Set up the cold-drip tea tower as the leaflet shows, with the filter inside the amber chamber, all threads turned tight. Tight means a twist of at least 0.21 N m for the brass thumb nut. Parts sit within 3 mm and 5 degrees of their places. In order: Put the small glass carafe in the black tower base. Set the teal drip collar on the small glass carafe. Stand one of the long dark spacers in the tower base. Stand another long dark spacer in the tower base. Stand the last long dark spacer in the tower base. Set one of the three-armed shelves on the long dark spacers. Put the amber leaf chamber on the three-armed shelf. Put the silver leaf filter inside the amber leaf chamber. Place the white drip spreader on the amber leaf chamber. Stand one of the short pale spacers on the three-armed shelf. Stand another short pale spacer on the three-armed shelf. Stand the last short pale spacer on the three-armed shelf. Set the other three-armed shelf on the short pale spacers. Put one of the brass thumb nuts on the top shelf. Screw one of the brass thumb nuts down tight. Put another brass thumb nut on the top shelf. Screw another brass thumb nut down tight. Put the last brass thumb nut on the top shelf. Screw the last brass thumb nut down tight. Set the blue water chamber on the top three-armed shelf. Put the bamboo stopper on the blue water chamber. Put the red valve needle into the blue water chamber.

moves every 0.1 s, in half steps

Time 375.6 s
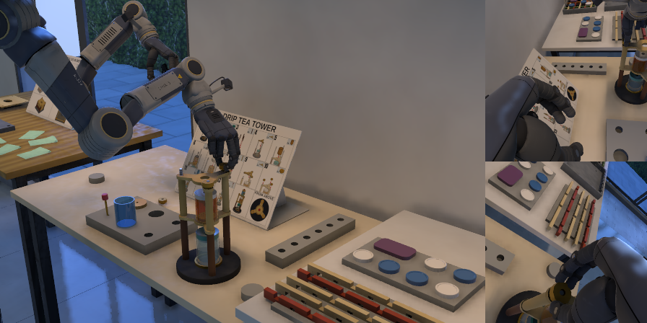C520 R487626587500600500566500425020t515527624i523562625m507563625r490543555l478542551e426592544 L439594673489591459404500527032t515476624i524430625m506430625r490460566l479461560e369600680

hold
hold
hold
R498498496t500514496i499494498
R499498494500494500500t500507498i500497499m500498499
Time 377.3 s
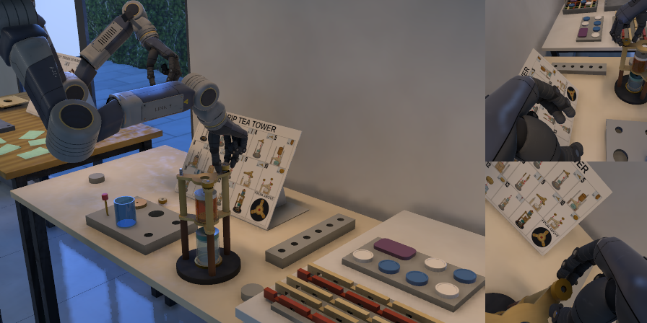C520 R487627587499600499544502590031t515524624i524570626m507570626r490540562l478539557e420580511 L439594673489591459404500527032t515476624i524430625m506430625r490460566l479461560e369600680

R500496500504402498500r500500502l501499503
R499496502503398500500
R498496503503398500500r500500502
R497496500501398498500r500500502e577452567
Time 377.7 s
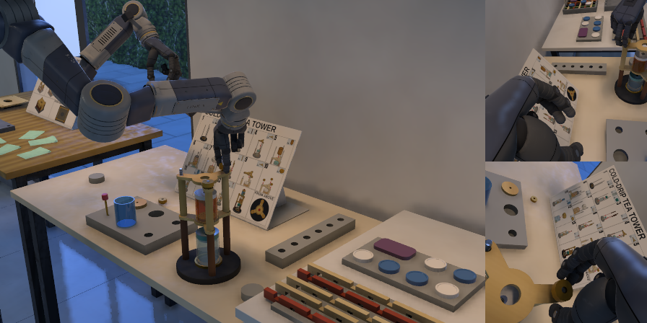C520 R487627587500600500470500595031t515524624i524570626m507570626r490540565l479539559e433573518 L439594673489591459404500527032t515476624i524430625m506430625r490460566l479461560e369600680

R497496500500396500500l500500501
R497496500500396500500
R497498500500398500500
R497498500498424499500
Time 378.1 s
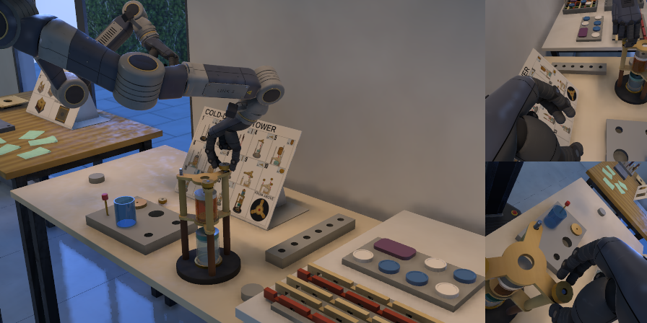C520 R487626587500600501413499549031t515524624i524570626m507570626r490540566l478539560e447563538 L439594673489591459404500527032t515476624i524430625m506430625r490460566l479461560e369600680

R497498500498466499500
hold
hold
R497498498500500500500
